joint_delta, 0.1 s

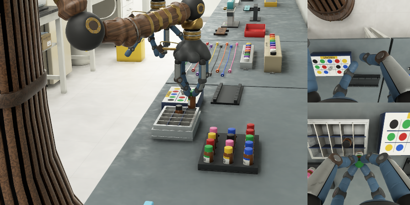R joints 32 26 -80 95 26 -99 9, 554 -7 117, 0 0 -100, 75 66 0, 16, tips 0 -16 179, 18 1 178, 0 20 179, -18 0 178. L joints 71 80 -136 128 49 -63 22, 399 320 173, 1 0 -100, -65 76 0, 12, tips 0 16 179, 146 0 158, 0 -16 179, -146 0 158. Torso joints 666. Camera 676 -1697 625, -14 94 -31, 99 14 -2

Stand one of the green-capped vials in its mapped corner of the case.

R503496497493496509496485t500513493i484500491m500480490r518500490 L501500500500500500500499t500500500i500500500m500500500r500500500
